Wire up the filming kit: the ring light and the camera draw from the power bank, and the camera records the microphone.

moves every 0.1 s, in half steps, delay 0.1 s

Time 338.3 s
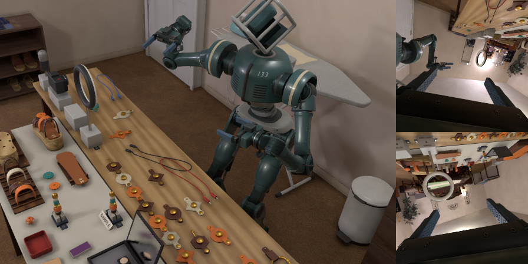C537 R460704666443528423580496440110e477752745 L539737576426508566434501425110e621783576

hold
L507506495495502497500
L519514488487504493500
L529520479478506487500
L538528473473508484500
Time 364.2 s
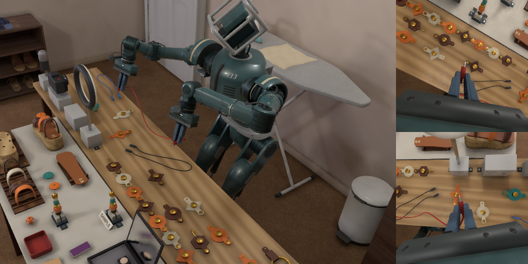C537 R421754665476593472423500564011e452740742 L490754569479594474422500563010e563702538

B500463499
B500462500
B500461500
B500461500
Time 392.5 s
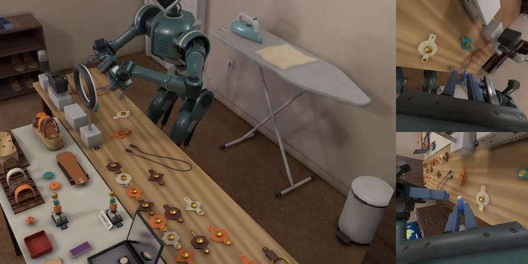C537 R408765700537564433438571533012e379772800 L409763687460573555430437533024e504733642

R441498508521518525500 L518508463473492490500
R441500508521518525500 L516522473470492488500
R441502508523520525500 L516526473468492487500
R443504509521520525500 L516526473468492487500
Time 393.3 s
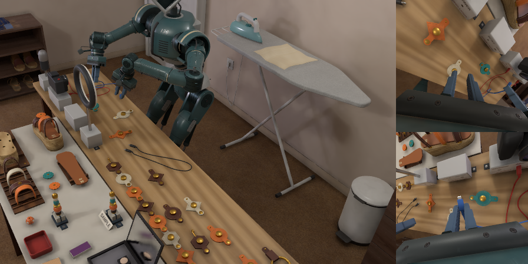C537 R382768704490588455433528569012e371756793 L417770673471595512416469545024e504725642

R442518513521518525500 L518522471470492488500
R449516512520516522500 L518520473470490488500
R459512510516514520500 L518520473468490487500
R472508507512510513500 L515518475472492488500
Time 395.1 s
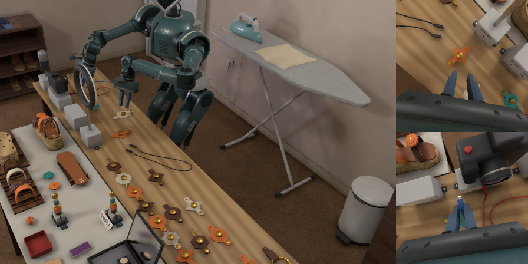C537 R361781709464590475443500582012e369752795 L424777663487595472409500541024e496723642

R491556506
R493554505
R493546503
R495536503
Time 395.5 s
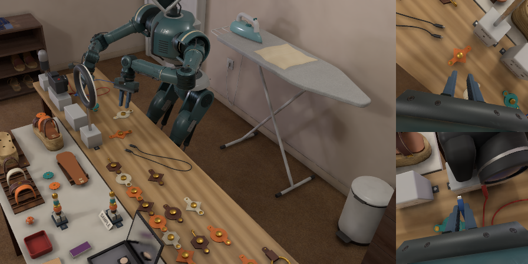C537 R358793710464590475443500582012e370758798 L424778663487595472409500541024e496723642

R498520502
hold
hold
hold
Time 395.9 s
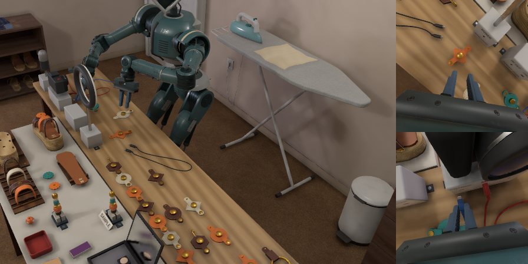C537 R358798710464590475443500582012e371760799 L424778663487595472409500541024e496723642

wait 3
R489498504500500502500
R480498506
R481498502
R487500495
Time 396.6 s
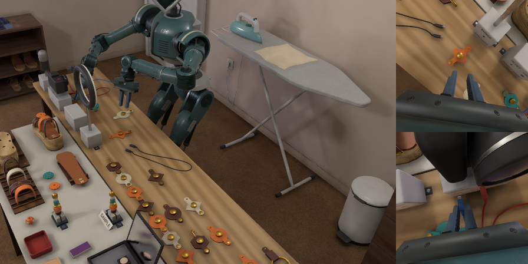C537 R355798711464590475443500582012e371759800 L424778663487595472409500541024e496723642

R491500494
R491500494
R487500491498500502500
R486500491
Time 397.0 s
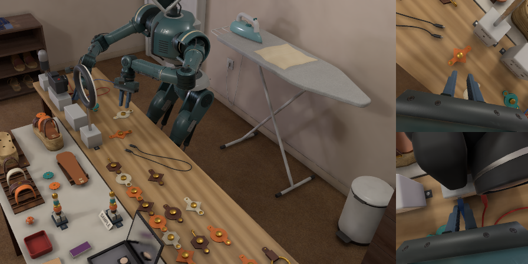C537 R353798710464590475443500582012e371759799 L424777663487595472409500541024e496723642

R487500491
hold
hold
R484500491497500505500
R477498485
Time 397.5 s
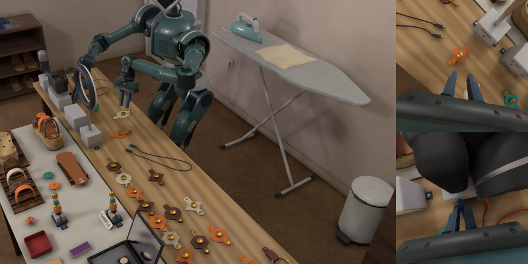C537 R352798709464590475443500582012e371759798 L424777663487595472409500541024e496723642

R475498485497500505500
hold
hold
R489498494495502503500
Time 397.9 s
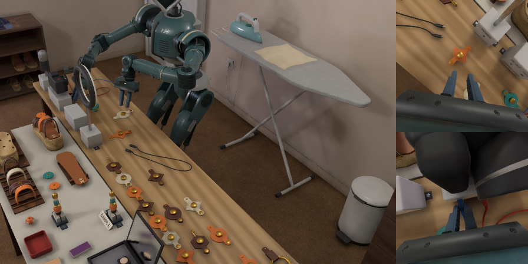C537 R352798709463590475442499582012e371759798 L424777663487595472409500541024e496723642

R502500502498502502500e496496509
R504500503
R504500503500500500500
hold
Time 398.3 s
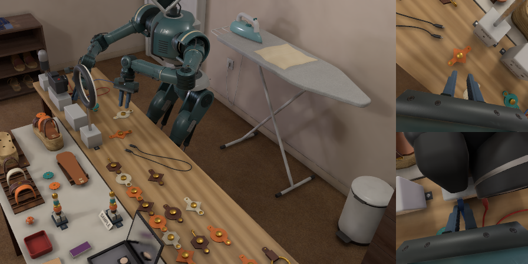C537 R352798709463589475443499582012e370758799 L424778663488595472409500541024e496723642

hold
R504498503500500498513
hold
hold
hold
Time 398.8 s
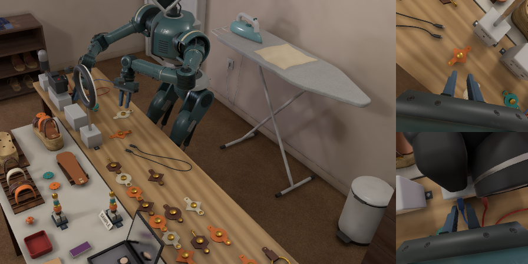C537 R353798710464590475443500582024e370758799 L424778663487595472409500541024e496723642

R505492503 L498504512504498499500
R516476509 L493510533511492498500
R521462525 L488516557519484498500
R521456545502500498500 L482522576525480497500
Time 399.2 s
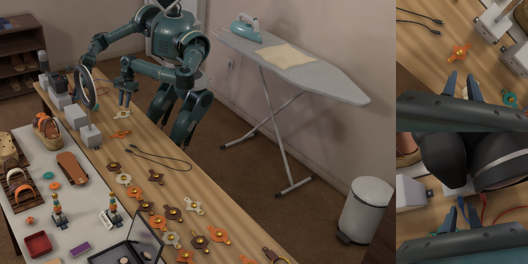C537 R355795711464590475443500582025e370758800 L423779666489596475408499539024e494724643

R518458563503500495500 L480524586527478497500
R511466576504500491500 L480526590527476495500
R505472585506500491500 L480524590527476495500
R503474586506500491500 L480524588529476498500
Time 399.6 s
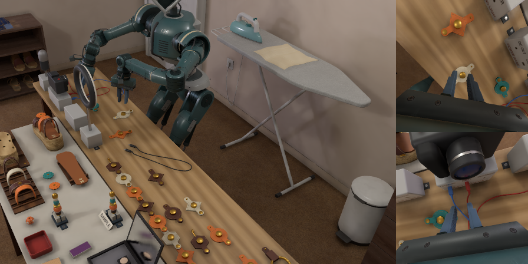C537 R358786724466591476443500582025e368755810 L419784684494600493403496522024e483728645

R503474586506500491500 L480524588529476498500
R503474586506502491500 L480522586527476495500
R504476578506502491500 L480522588527478495500e465528519
R503480564504500493500 L478522587529478498500e469528520
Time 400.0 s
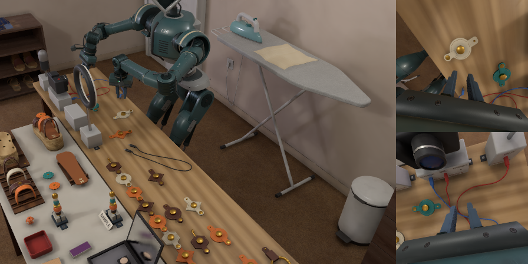C537 R359781743472594480443500582025e368751826 L414789704497599513400496502024e474735649

R502486541503500496500 L480520580527478497500
R501494516502500498500 L483516564521482498500
L489510543515488499500
R500500500
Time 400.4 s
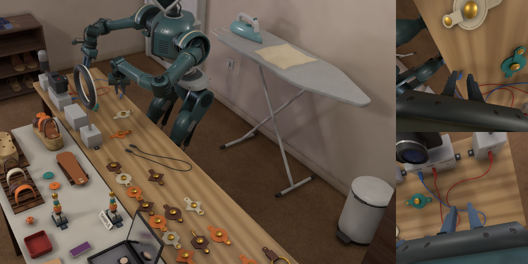C537 R359777753475595482443500582025e369748835 L410793721495595531401500486024e468742654

hold
hold
L500500500
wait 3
L495520515500508500500
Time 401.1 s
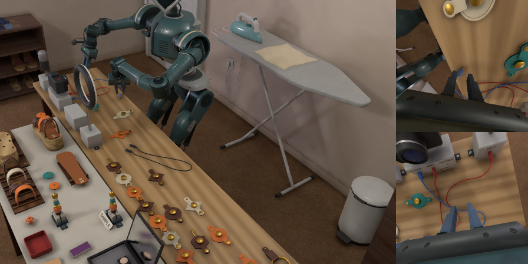C537 R359777753475595483443500582025e369748835 L409794723495594534401500483024e467743654

L492538531500516502500
L493542533500516502500
L494540527500514500500
L497536516
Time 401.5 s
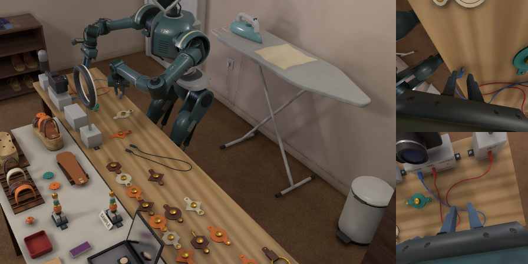C537 R359778753475595483443500582025e369748835 L408800728497594534400499492024e464746658

L497532505500502500500
L498524500
L500518500
hold
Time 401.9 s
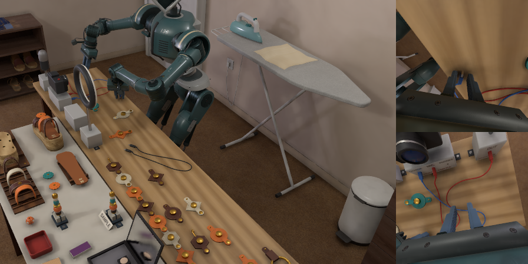C537 R359777753475595483443500582025e369748834 L407807731498594534400500496024e462750660

hold
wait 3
R500500500500500500506 L500504500500500500476
hold
hold
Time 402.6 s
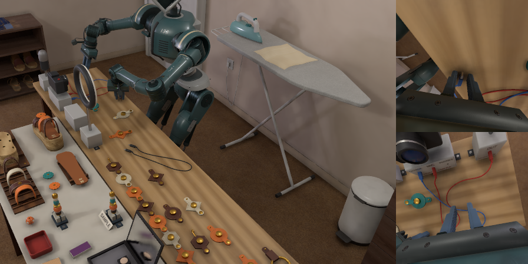C537 R359777753475595483443500582025e369748835 L407808730498594534400500496023e462750660

hold
hold
hold
R506498491496498497500 L500490500
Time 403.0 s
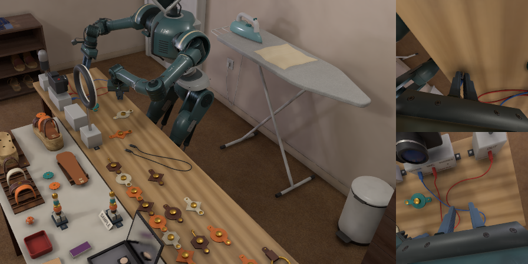C537 R359777753475595483443500582031e369748835 L408808730499594534400500496008e462750660

R517492477492494490500e497498495 L500468500
R532486464487490485500e496500489 L499444494499502504500
R543480452483486482500 L499430484502506509500
R548478447480484479500 L500432469503512515500
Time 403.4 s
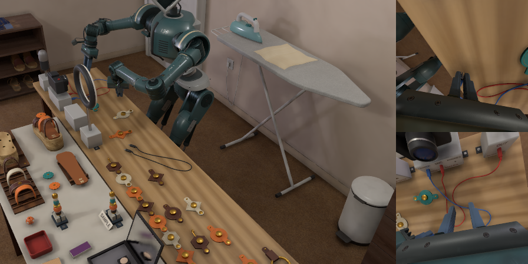C537 R363776749482595476440508579031e368748833 L407801730497594534400498497008e462747659

R548476445478484477500 L499446453505516524500
R551476443478484477500 L499456447507518528500
R551476443480484478500 L499460445506520530500
R548476447480484478500 L499460447506520530500
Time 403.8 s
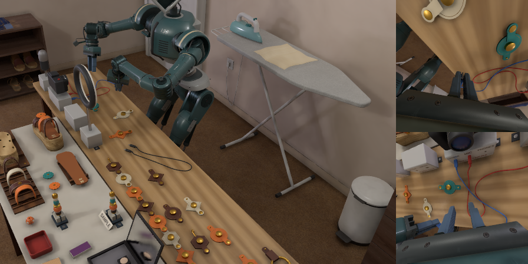C537 R374770737502592461434530568031e368751827 L407789721486591538402482507008e472742652

R548476447478484477500 L499460447507518528500
R550476447478484479500 L499460447505518527500
R550474447480484479500 L499458445504520529500
R550474447480484478500 L501458445506520530500
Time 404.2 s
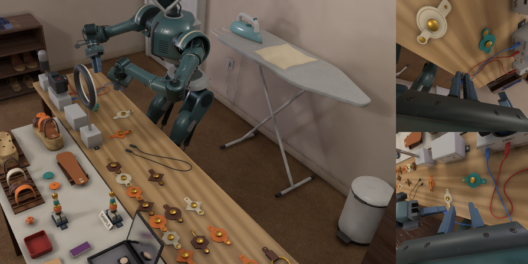C537 R385765725522583448433551553031e368755820 L407780709472585545410460520008e486741646

R550474447478484477500 L501458445507520528500
R550476447478484479500 L499462453505518526500
R548480447480484479500 L500468461504514521500
R545494450485488483500 L499480473503508515500
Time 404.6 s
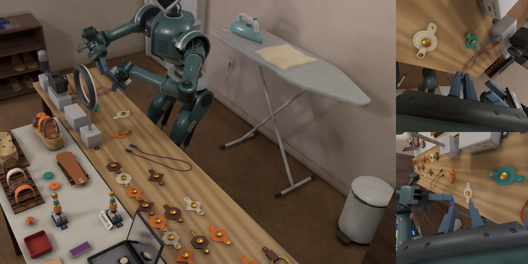C537 R396759713542568441437569535031e370760811 L407770697462575554425441530008e498740644

R539514457492494490500
R532524466 L500498500500502502500
R524526472
R514518480 L500500500
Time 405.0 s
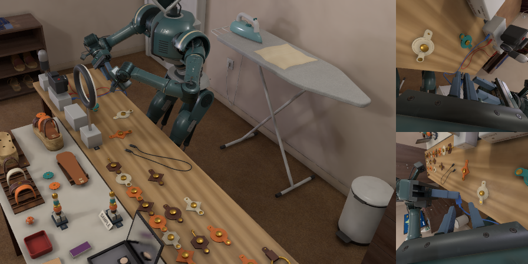C537 R405760704552560439442577526031e374765803 L407768694459572556431436532008e501740644

R506508493
R500502500
hold
hold
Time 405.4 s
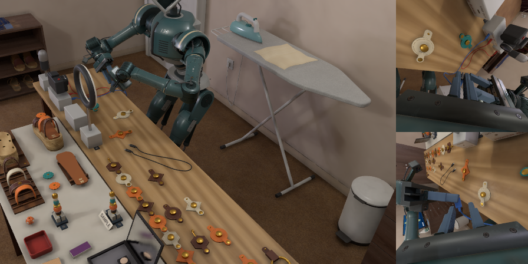C537 R407763701552560439442577527031e375766801 L407768694459572556431436532008e501740644

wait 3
R511498496500500502500
R522498490
R521502488500500502500
R515510487
